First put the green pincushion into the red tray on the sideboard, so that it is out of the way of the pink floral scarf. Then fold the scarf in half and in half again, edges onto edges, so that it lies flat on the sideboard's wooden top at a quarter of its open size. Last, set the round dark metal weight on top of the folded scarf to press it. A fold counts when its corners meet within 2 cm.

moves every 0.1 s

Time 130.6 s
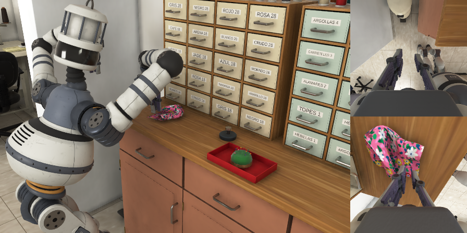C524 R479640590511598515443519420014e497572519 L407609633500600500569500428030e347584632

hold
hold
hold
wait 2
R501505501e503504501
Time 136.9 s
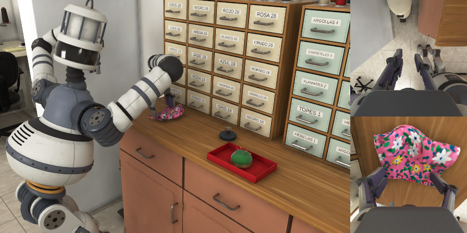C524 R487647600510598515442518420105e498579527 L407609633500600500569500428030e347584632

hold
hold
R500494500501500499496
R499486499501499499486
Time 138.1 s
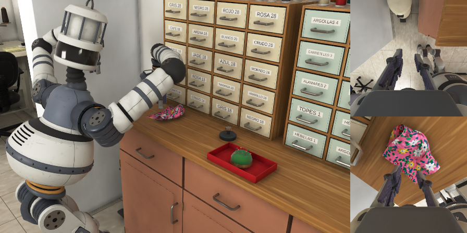C524 R485635595501600509505509400036e500579524 L407609633500600500569500428030e347584632

R500498497495464497500e500505506
R501500497495464496500
R501500498496464495497
R500500498496464495495e499503505
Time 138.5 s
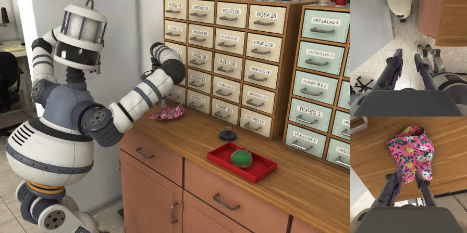C524 R486635594504600504551501414031e500581526 L407609633500600500569500428030e347584632

R500500499496464495500
R501501499496464495497
R502502499496464495500e500503503
R501502498496463495497
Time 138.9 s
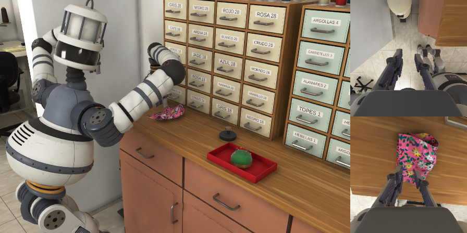C524 R486635594509600502585493447025e499582528 L407609633500600500569500428030e347584632

R501502499496464495500e503506500
R501501499497464495500
R502502500497464495500
R502502499496465495496
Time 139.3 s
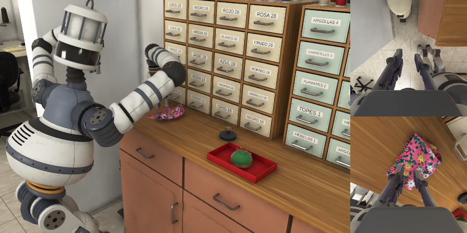C524 R487636594515599504599485493022e500583528 L407609633500600500569500428030e347584632

R501502499496468496500e503504499
R501503500497473497500
R502509500498483498500
R503514500
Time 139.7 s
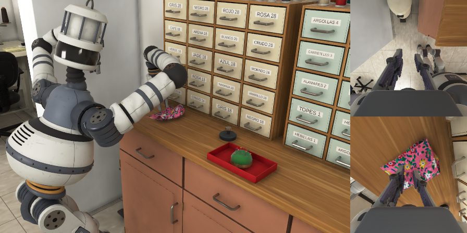C524 R487638593518598505595482524021e501585528 L407609633500600500569500428030e347584632

R502512500
hold
hold
hold
R501504500
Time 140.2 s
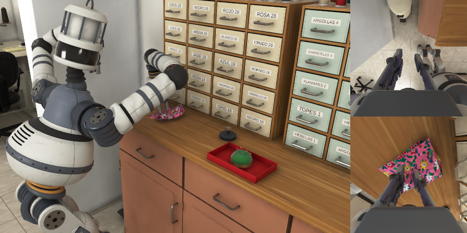C524 R488640593518598505595482524021e502586528 L407609633500600500569500428030e347584632

R501509501
R502512501
R501511501
R501507500
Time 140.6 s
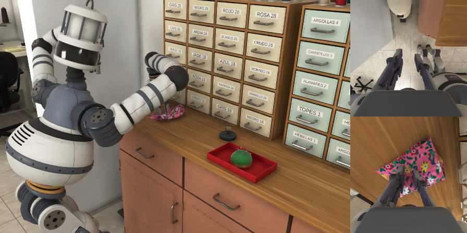C524 R488644594518598505595482524021e503587528 L407609633500600500569500428030e347584632

hold
R500501500
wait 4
R501501500
R501502500
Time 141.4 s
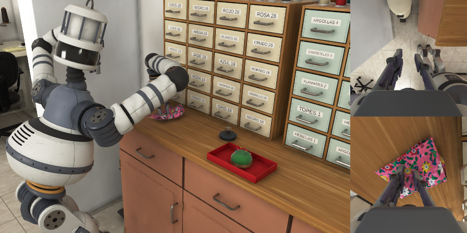C524 R488645594518598505595482524021e503588528 L407609633500600500569500428030e347584632

R501503500
R500503500
hold
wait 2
R499503497
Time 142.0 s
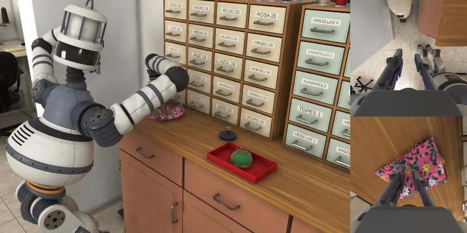C524 R488645594517598505595482524021e503588528 L407609633500600500569500428030e347584632

R498503493
R495503487
R493503483
R492504480
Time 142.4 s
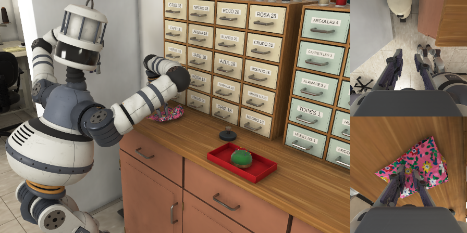C524 R487645590518598506595482524020e504587525 L407609633500600500569500428030e347584632

R493504481500500500510
R495504485
R497504489499500500519
R500503495
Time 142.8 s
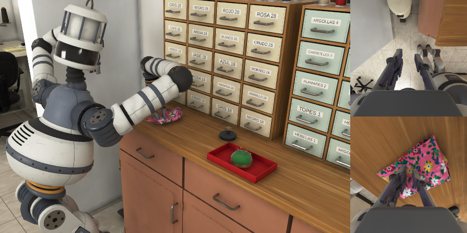C524 R485646584518598506595481524019e506586521 L407609633500600500569500428030e347584632

R504502498499500500529
R506502500
R506502501500500500509
R507501501
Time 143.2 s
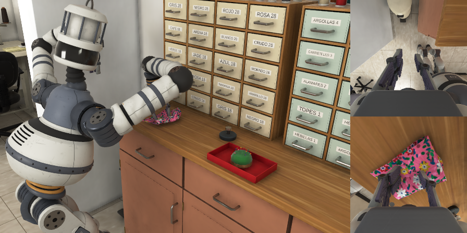C524 R486645584518598505595482524057e506586520 L407609633500600500569500428030e347584632

R506501501500500500509
R507502502
R507502502500500500510
R507502502
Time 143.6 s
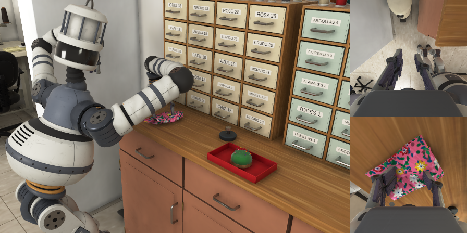C524 R489645585517598505595482524077e506586520 L407609633500600500569500428030e347584632

R507502501500500499510
R507502501
R507502502
R507502502
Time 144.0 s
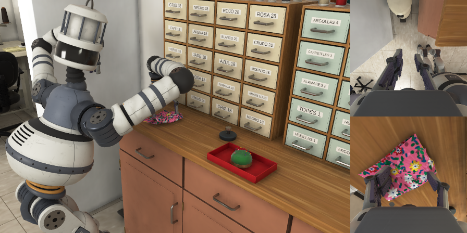C524 R491645585517598505595482524089e507586520 L407609633500600500569500428030e347584632

R507503501
hold
hold
hold
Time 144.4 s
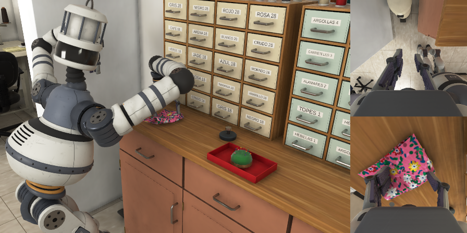C524 R492645586517598505595483524089e507587520 L407609633500600500569500428030e347584632

R503504501497500508500
R505504501495500517500
R506502502494500522500
R505498501495500522500
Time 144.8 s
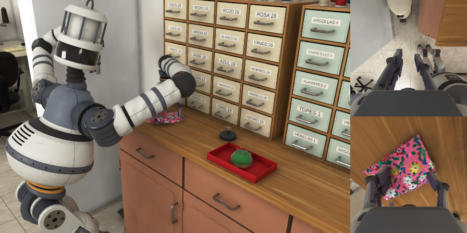C524 R494646586499600499597502524089e509591520 L407609633500600500569500428030e347584632

R502497501497500515500
hold
hold
hold
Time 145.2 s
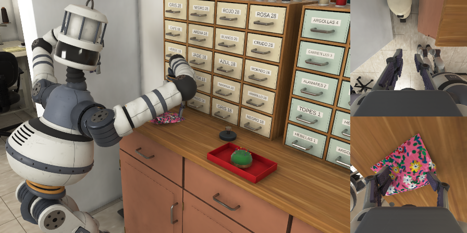C524 R494645586485599496596515524089e509593521 L407609633500600500569500428030e347584632

R500493500
R500485500
R500476500e496492502
R500474500499501500500e495492503
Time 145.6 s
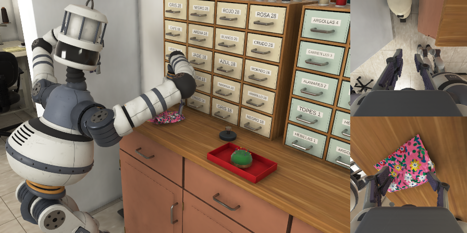C524 R494641586486599497596515524089e508591521 L407609633500600500569500428030e347584632

R502478501499506499500
R503486501499512498500
R503493501499521497500
R504497500499529496497
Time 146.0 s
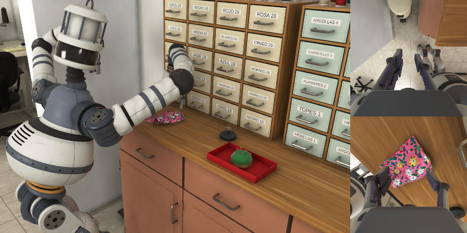C524 R495634586487599497599513510088e507588521 L407609633500600500569500428030e347584632

R504499500499534495500
R504500500498535495500e498493496
R504501501498535495500e497494499
R504502501498535495500e497494498
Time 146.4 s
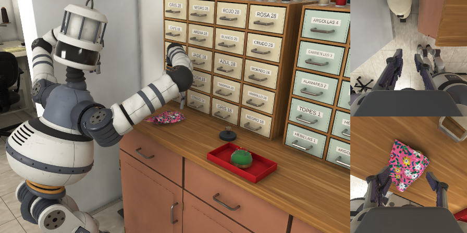C524 R497634587493600500593506464086e506584520 L407609633500600500569500428030e347584632

R504501501499533495500e496492499
R504500500499531495500e495491499
R504501500499523496500e496495501
R503501500499515498500
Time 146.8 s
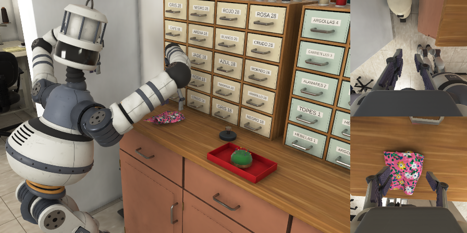C524 R498634587500600500572500430086e504582520 L407609633500600500569500428030e347584632

R501500500500507499500
hold
hold
R500500500500500500500
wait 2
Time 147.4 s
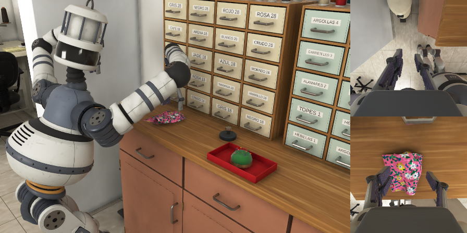C524 R498634587501600500567499426086e504581520 L407609633500600500569500428030e348584632

R502505502501502501504
R504510504503505503512
R506517506505508504500
R507520507506510505500
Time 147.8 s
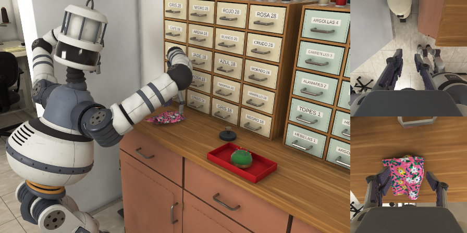C524 R500639588497600504561505421086e505583519 L407609633500600500569500428030e348584632

R505521506504507504500
R503520503
R501517501501501500500
R501514500
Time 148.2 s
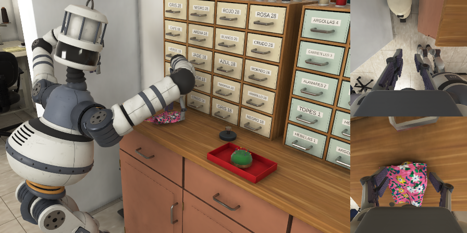C524 R501646590495600507557509418098e507587518 L407609633500600500569500428030e347584632

R500508500
R500503500
hold
R500500500
hold
R500500500500500500492
hold
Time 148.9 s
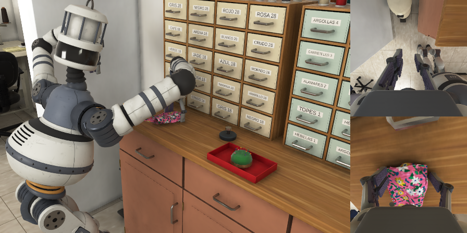C524 R501648590495600507557509418098e508587518 L407609633500600500569500428030e348584632

hold
hold
R499501501500499500497
R500501500500500500490
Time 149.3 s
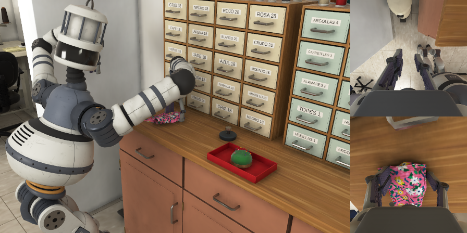C524 R501647589496600506557508418085e508587518 L407609633500600500569500428030e348584632

R500501500
R501501499501500501500
R502501497501500501490
R503500496501500501490
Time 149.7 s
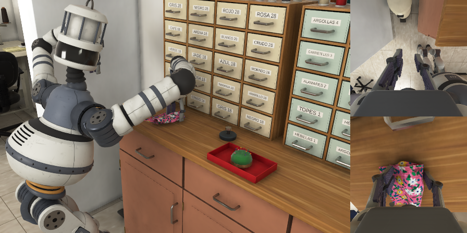C524 R502647589495600507557508418070e508587518 L407609633500600500569500428030e348584632

R503500497501500501492
R503500496e504503494
R503500496500500500493e504504495
R503500495500500500500
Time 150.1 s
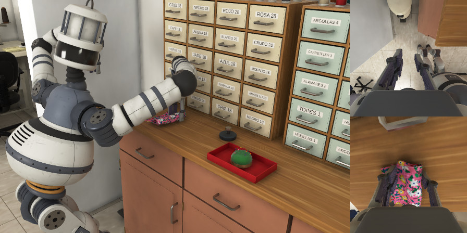C524 R503646587495600507557508418056e509587516 L407609633500600500569500428030e347584632

R503500496
R503500496
R503500496
hold
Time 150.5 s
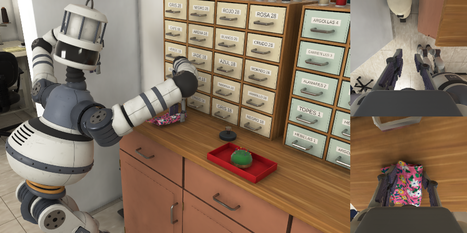C524 R504646586495600507557509418056e510588514 L407609633500600500569500428030e347584632

hold
hold
R501494499500500500510
R501487497500500500514
R499477495500499500500
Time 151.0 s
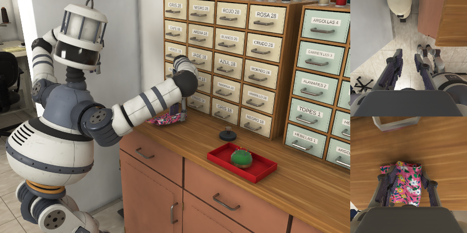C524 R504644585495600507557509418057e509587513 L407609633500600500569500428030e347584632

R494473493500498500500
R488480490500497500500
R485491489500497500500
R489499491
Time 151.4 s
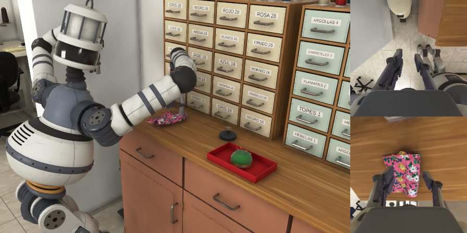C524 R501637582495600507560509420070e508582510 L407609633500600500569500428030e347584632

hold
hold
hold
R501502505499499500510
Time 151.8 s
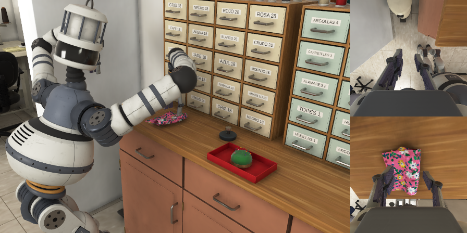C524 R500637581495600507560509421070e508582509 L407609633500600500569500428030e347584632

R502504510498498499525
R503506514497498498500
R504507515497498497539e496506520
R504507516497498497500
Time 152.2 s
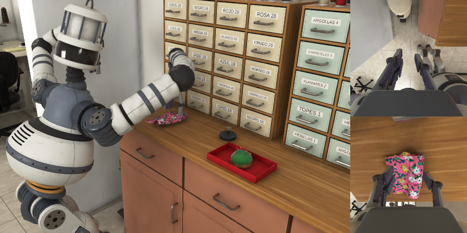C524 R501638585497600504562505422075e507583516 L407609633500600500569500428030e347584632

R504507516497498498540
R503506515497498498526
R503506512498498498500
R502505508
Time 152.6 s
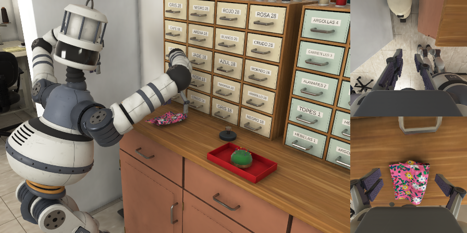C524 R502641591499600499564500424120e504585524 L407609633500600500569500428030e347584632

R501505503
hold
hold
hold
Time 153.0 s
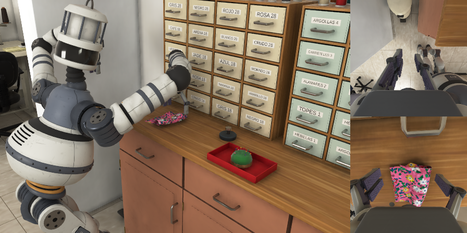C524 R502642592500600499565500424120e504586524 L407609633500600500569500428030e347584632

R500505500
R500510500
R501515499
R501516499
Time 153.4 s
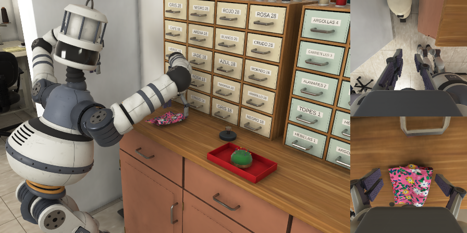C524 R502645591500600500565500424120e505587524 L407609633500600500569500428030e347584632

R501515499501500499500
R501513499501500499492
hold
R501501500500500500485
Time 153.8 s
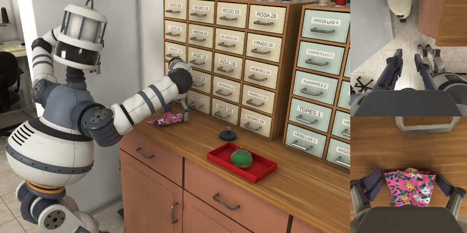C524 R502650591501600500565500424120e506588524 L407609633500600500569500428030e347584632

R500496500
R500495500500500500480
R502496499500502500500
R504498498500504500491
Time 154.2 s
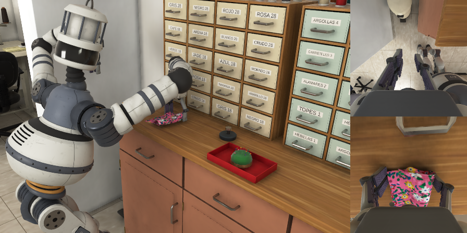C524 R503649591501600500564500423098e505587523 L407609633500600500569500428030e347584632

R504498498500505500490
R504498498500505500495
R505498498500505500500
R505499498499505500500
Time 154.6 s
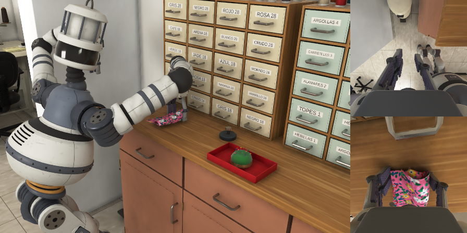C524 R504648590500600501559500419085e506587523 L407609633500600500569500428030e347584632

hold
R501499500500502500500
hold
hold
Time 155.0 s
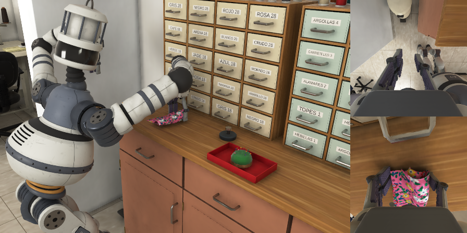C524 R505648590500600500556500417085e506587522 L407609633500600500569500428030e347584632

hold
R500500500500499500515
R500500499499499500530
R502501497e503505499
R503503494500500500533e505504494
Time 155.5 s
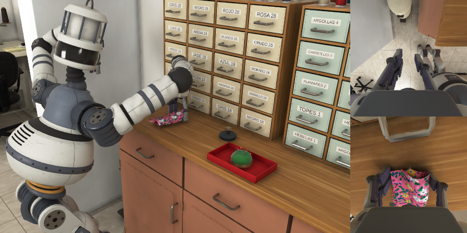C524 R505647590500600500557500418085e506587522 L407609633500600500569500428030e347584632

R505506492
R505507492
hold
R501500499
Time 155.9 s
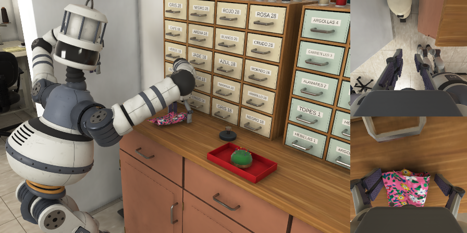C524 R507650587500600500557500418118e508588520 L407609633500600500569500428030e347584632

R499490500
R499482500
R498472500
R496468500500499500496
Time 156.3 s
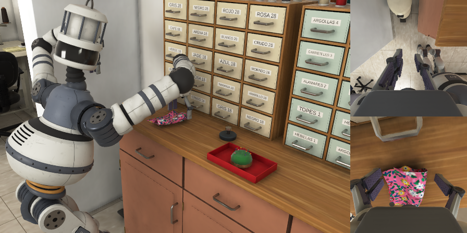C524 R507644587500600500557500418118e506585519 L407609633500600500569500428030e347584632

R492472499500491500500e495491501
R488481498499481500489
R483490497499471500500
R479494497500466500483
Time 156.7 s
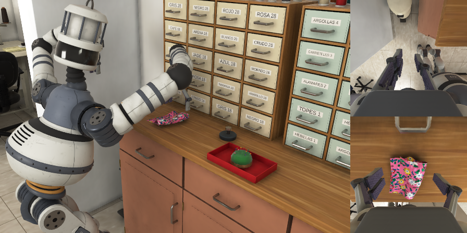C524 R502635586500600500573500432107e505582519 L407609633500600500569500428030e347584632

R475497496500464500500e501500498
R474500496500464500500e502502498
R476502496499464501500e502504501
R479503497499464501496e502505502
